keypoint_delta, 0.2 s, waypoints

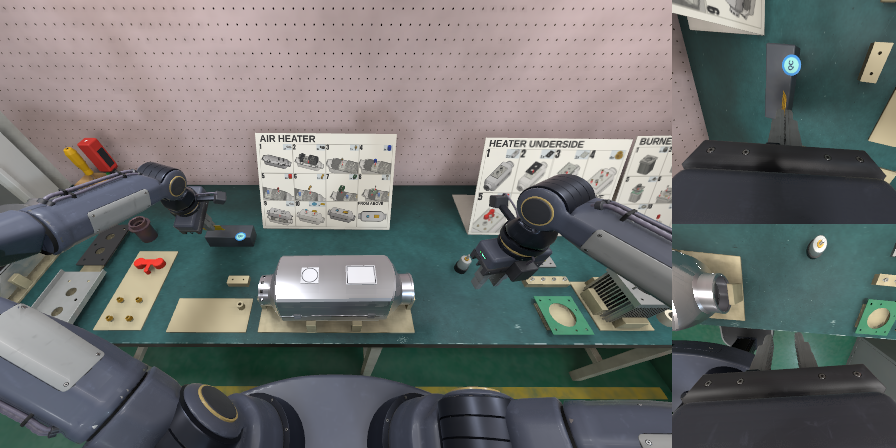R 310 486 270, 0 100 0, 99 0 17, 30. L -354 562 485, 0 96 29, 0 29 -96, 0. Base. Head 0 49. Camera 678, 0 75 66, 100 0 0

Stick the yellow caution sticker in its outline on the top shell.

R500500499500499499500499500 L560435473500507449500513459 B500500500 E496500
